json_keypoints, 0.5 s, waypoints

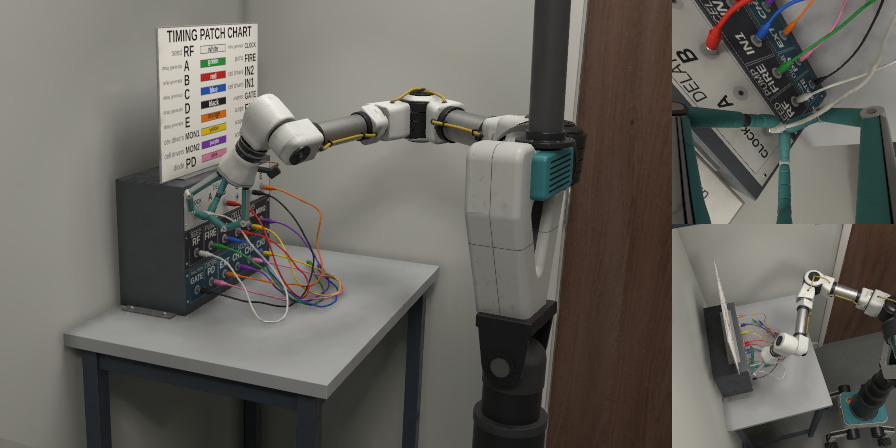R 703 -57 186, 58 -1 -82, -45 82 -34, 6, tips 0 -13 167, 4 5 165, -7 5 166. Base. Camera -414 1269 656, 50 -83 -26, -85 -52 2
{"arm": {"points": [633.5, -55.4, 283.4, 708.9, -67.9, 189.9, 697.0, -46.4, 181.1], "thumb": [0.0, -13.4, 167.3], "index": [4.4, 4.9, 164.6], "middle": [-7.0, 4.9, 166.4]}, "base": [0.0, 0.0, 0.000]}

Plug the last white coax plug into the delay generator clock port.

{"arm": {"points": [589.0, -59.4, 301.6, 660.6, -66.2, 205.0, 650.6, -50.1, 198.5], "thumb": [0.0, -6.1, 164.1], "index": [5.8, 2.5, 165.1], "middle": [-4.7, 0.1, 163.0]}, "base": [0.1, 0.0, 0.000]}
